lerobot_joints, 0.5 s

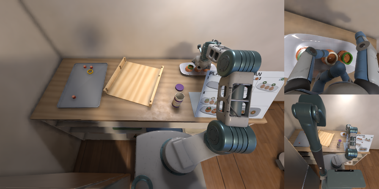R joints 73 -68 46 78 17 28 109, 684 -291 53, 42 -28 -86, -57 -82 0, 36, tips 0 -25 157, 100 0 155, 0 30 159, 24 0 99. Torso joints 521. Base. Head 0 58. Camera 9 163 699, 54 0 -84, 0 -100 0
{"j1.pos": 72.7, "j2.pos": -68.2, "j3.pos": 46.3, "j4.pos": 77.6, "j5.pos": 16.5, "j6.pos": 28.2, "j7.pos": 108.9, "grip.pos": 22, "thumb_x.pos": 0.0, "thumb_y.pos": -25.1, "thumb_z.pos": 157.1, "index_x.pos": 99.8, "index_y.pos": 0.0, "index_z.pos": 154.7, "middle_x.pos": 0.0, "middle_y.pos": 29.9, "middle_z.pos": 158.9, "ring_x.pos": 23.6, "ring_y.pos": 0.0, "ring_z.pos": 98.6, "t1.pos": 520.9, "forward.pos": 0.0, "left.pos": 0.0, "turn_left.pos": 0.0, "pan.pos": -0.1, "tilt.pos": 57.5}

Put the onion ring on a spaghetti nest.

{"j1.pos": 72.7, "j2.pos": -68.2, "j3.pos": 46.3, "j4.pos": 77.7, "j5.pos": 16.5, "j6.pos": 28.2, "j7.pos": 108.9, "grip.pos": 37, "thumb_x.pos": 0.0, "thumb_y.pos": -39.0, "thumb_z.pos": 154.6, "index_x.pos": 100.1, "index_y.pos": 0.0, "index_z.pos": 154.6, "middle_x.pos": 0.0, "middle_y.pos": 40.4, "middle_z.pos": 158.9, "ring_x.pos": 23.5, "ring_y.pos": 0.0, "ring_z.pos": 98.6, "t1.pos": 521.0, "forward.pos": -0.1, "left.pos": 0.0, "turn_left.pos": 0.0, "pan.pos": 0.0, "tilt.pos": 57.5}
